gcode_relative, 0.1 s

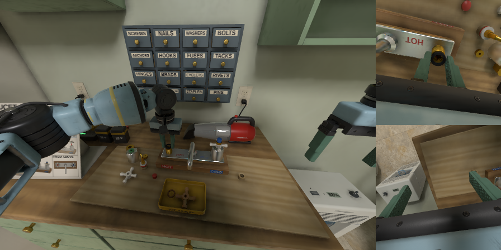R 425 -302 244, -1 0 -100, 0 100 0, 110. L 573 141 103, 0 1 -100, 1 100 1, 27. Base. Head 7 32. Camera 189 11 453, 84 11 -54, 12 -99 0

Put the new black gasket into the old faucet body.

T2 G91 G1 X-0.4 Y0.0 Z-1.5 A0.0 B0.0 C0.0 S24.3
